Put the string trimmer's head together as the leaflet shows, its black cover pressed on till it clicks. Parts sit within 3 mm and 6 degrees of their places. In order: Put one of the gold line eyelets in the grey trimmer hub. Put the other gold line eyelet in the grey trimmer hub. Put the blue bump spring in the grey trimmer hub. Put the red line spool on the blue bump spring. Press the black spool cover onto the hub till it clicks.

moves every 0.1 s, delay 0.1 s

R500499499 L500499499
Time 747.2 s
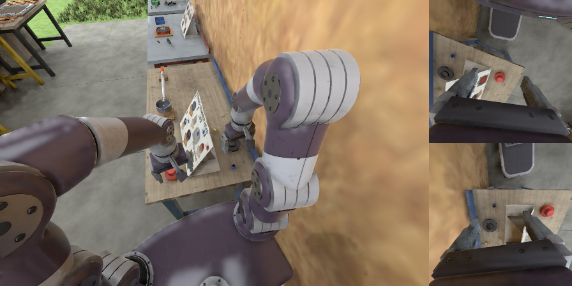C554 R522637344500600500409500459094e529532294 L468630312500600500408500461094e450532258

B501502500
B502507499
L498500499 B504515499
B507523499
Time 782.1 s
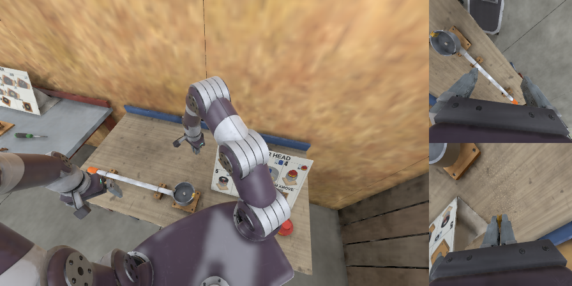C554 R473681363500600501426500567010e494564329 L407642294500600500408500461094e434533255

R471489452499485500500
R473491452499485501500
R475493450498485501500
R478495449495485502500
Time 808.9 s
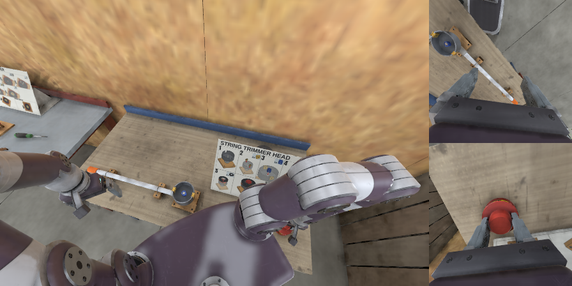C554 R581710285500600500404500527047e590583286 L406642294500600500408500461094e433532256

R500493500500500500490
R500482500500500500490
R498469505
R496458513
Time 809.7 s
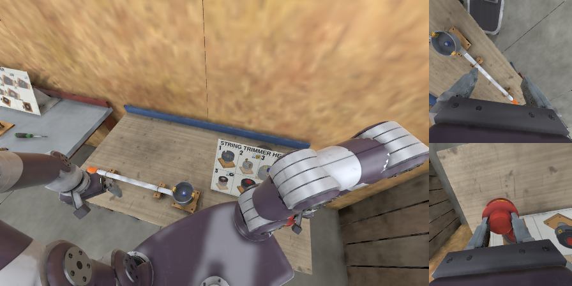C554 R579686295501600499404501528047e574556295 L406642294500600500408500461094e433532256

R486459533e459464511
R485459534e450468502
R483458535
R478460535
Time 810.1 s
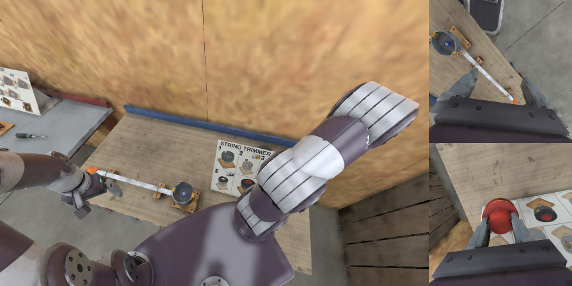C554 R573669309501600499404501528047e555543297 L406642294499600500408499461094e433533256

R477463535
R476463535
R473464535
R470466533
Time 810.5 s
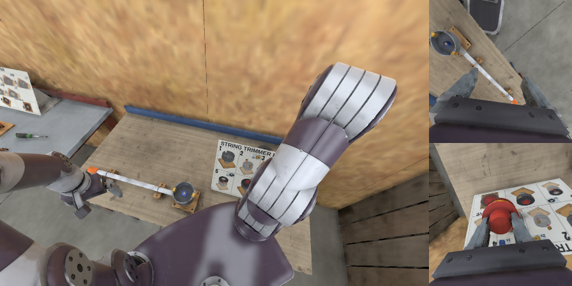C554 R563654323501600499404502528047e541536293 L406642294500600500408500461094e433533256

R467467533
R464469530
R460472528
R456475525e490493500 Le500501500
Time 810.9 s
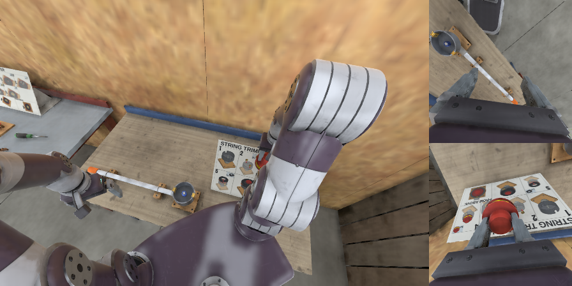C554 R551642335501600500404501528047e536533290 L406642294500600500408500461094e433533256

R453480520
R449485516
R446491510
R444496505
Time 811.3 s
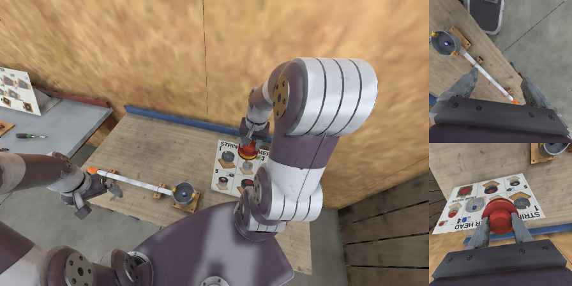C554 R529633344501600500404501528047e530532291 L406643294500600500408500461094e433534256

R444502498
R446508492
R447513488
R450517485
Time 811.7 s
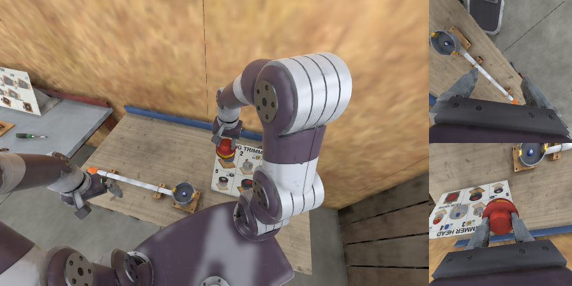C554 R507635343501600500404501528047e524533294 L406643294500600500408500461094e434534256

R452522481
R454525478
R457527477
R460529476500500501500
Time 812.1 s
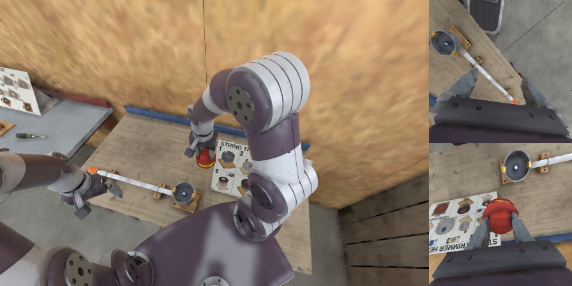C554 R487645335501600500404501528047e514537299 L406643294500600500408500461094e434534256

R463533474
R466535474499500502500
R469538474496500503500
R473541474492500503500
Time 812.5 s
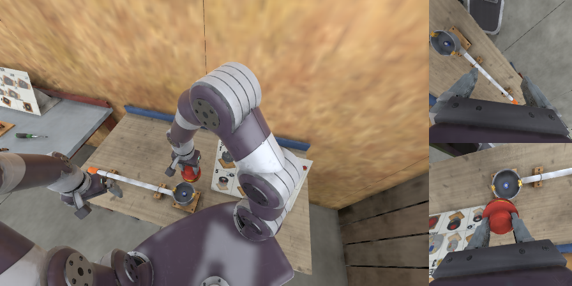C554 R473657327501600500404501528047e503542302 L406643294500600500408500461094e434534256

R480540480492500503500
R489534489494500503500
R497526495496500502500
R500518498
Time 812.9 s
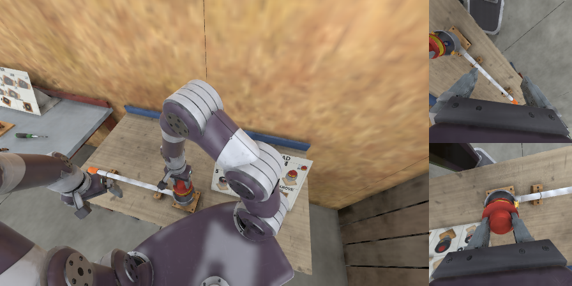C554 R465675319498599490404501528047e490555308 L407643294500600500408500461094e434534256

R501511499500500501500
hold
hold
hold
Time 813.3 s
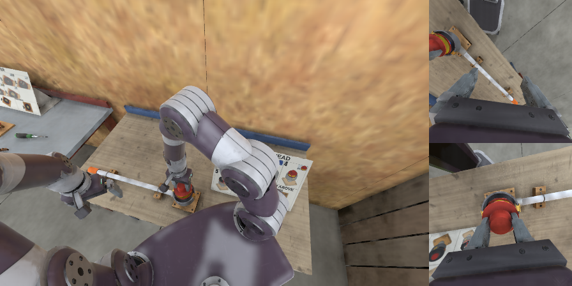C554 R465679318497599489404500528047e488557310 L407643294500600500408500461094e434534256

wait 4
R502499498
hold
hold
hold
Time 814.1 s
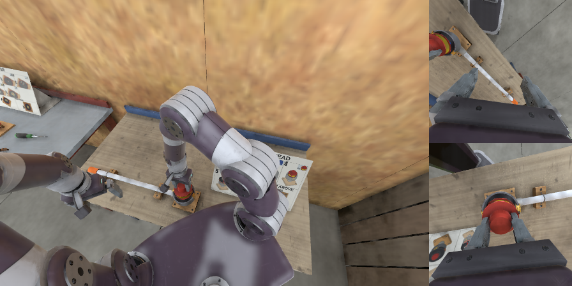C554 R465679318497599489404500528047e488557309 L407643294500600500408500461094e434534256

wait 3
R501501500
R501503500
R501504499500500501500
R501504499
R501505499
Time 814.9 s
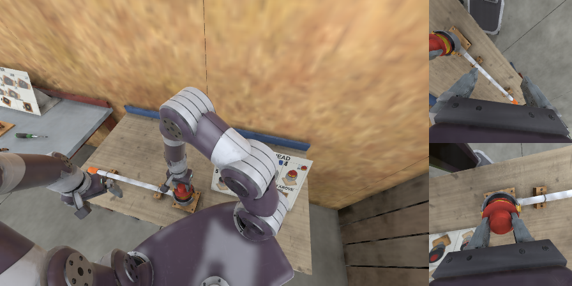C554 R465681318497599489404500528047e488559310 L407643294500600500408500461094e434534256

R501505500
R501505500
R502505499
R501504499
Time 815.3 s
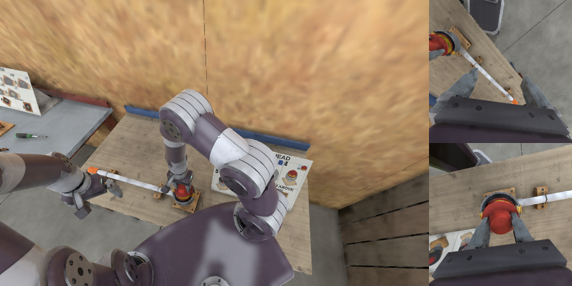C554 R465683318497599489404500528047e486561311 L407643294500600500408500461094e434534256

R501503499
R501502498
R500501496
R500501495502500499500
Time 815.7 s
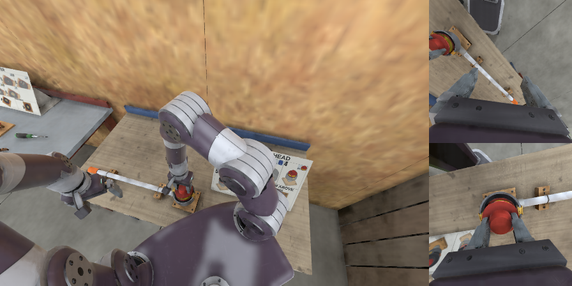C554 R465685318497599489404500528047e486562311 L407643294500600500408500461094e434534256

R500501496504500499500
R501502498506500498500
R502503499508500497500
R501504498507500498500e485500496 Le500501500
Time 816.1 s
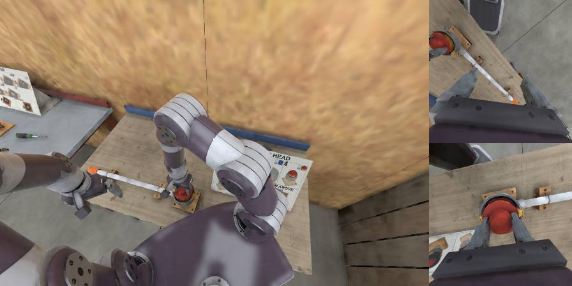C554 R464686317498600494404500528047e483562309 L406643294500600500408500461094e434534256

R500505498
R501505499
R502505500
R502504500
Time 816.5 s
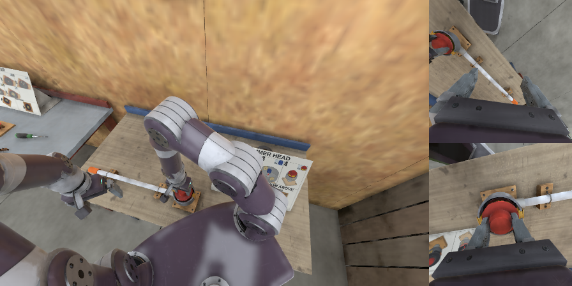C554 R464688317500600500404500528047e479563309 L407643294500600500408500461094e434534256

R501503500
R501502499
R501501499
hold
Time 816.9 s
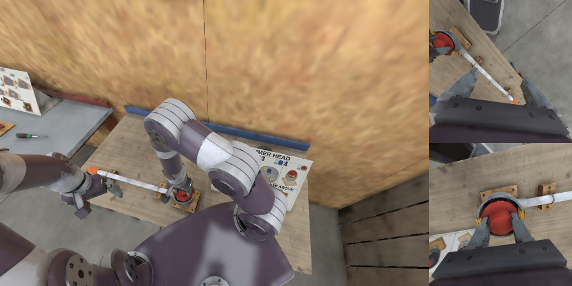C554 R464690317500600500404500528047e478565309 L407643294500600500408500461094e434534256

hold
R501499500
hold
hold
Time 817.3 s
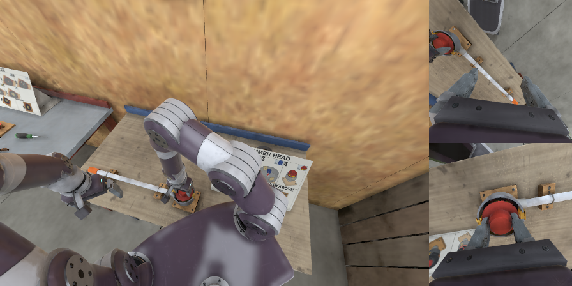C554 R464690317500600500404500528047e478565309 L407643294500600500408500461094e434534256

R501499499
R501499499500500500518
hold
hold
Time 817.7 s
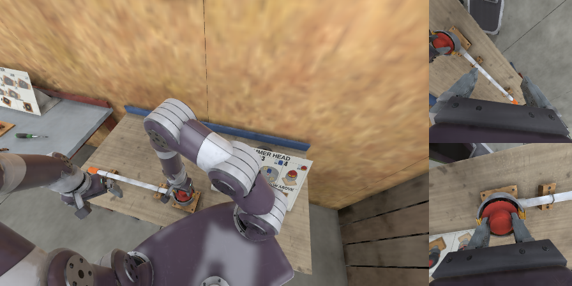C554 R464690317500600500404500528061e478565309 L407643294500600500408500461094e434534256

hold
R501498499
R501488499
R502477500
R506467504501502500500
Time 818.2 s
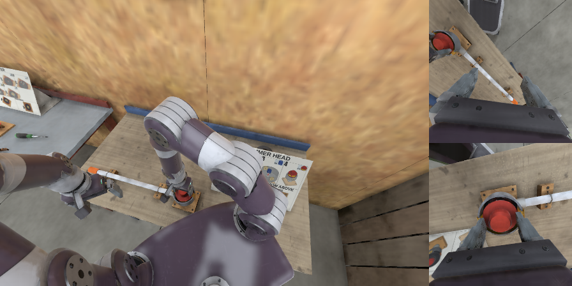C554 R464687317500600500404500528065e479563309 L407643294500600500408500461094e434534256

R511463510500504500521
R520461518500505500500
R527461524500505500500
R532462528500506500500
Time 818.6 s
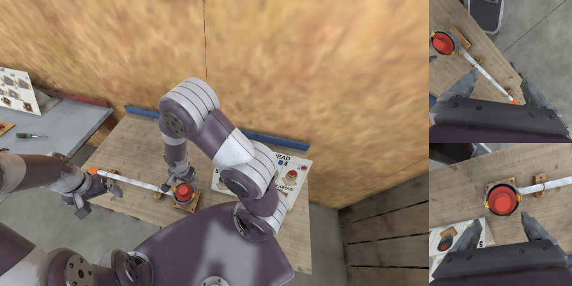C554 R470671322499600500405499533086e490551307 L407643294500600500408500461094e434534256

R536466529500507499500
R539469531500507499500
R540472531500506499500
R541475532500506499500
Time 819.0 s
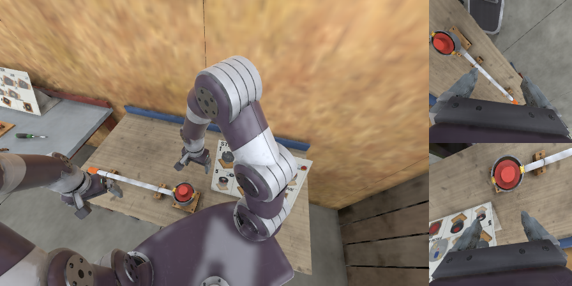C554 R486656336498600500409499542086e510540307 L406643294500600500408500461094e434534256

R543478531500506498500
R545482531500507498500
R546485532501507499500
R548488532501506499500
